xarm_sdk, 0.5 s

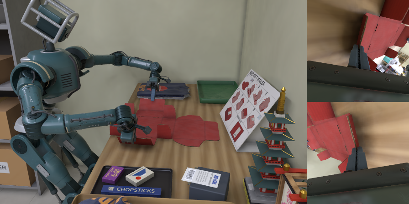R 508 -234 63, -2 63 -77, 3 -77 -63, 2. L 491 259 62, 3 -64 -77, 3 -77 64, 2. Base. Camera 808 -1247 617, -19 92 -35, 98 20 -1
right.set_servo_cartesian([508.3, -233.8, 62.9, -140.7, -0.2, 2.0])
right.set_gripper_position(13)
left.set_servo_cartesian([491.3, 259.2, 62.3, 140.1, 0.0, 2.4])
left.set_gripper_position(13)
base.move(0.0, 0.0, 0.0)

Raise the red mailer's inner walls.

right.set_servo_cartesian([506.7, -196.5, 112.7, -159.9, -0.2, 2.0])
right.set_gripper_position(2)
left.set_servo_cartesian([492.2, 222.9, 112.2, 159.5, 0.0, 2.3])
left.set_gripper_position(0)
base.move(0.0, -0.1, 0.0)
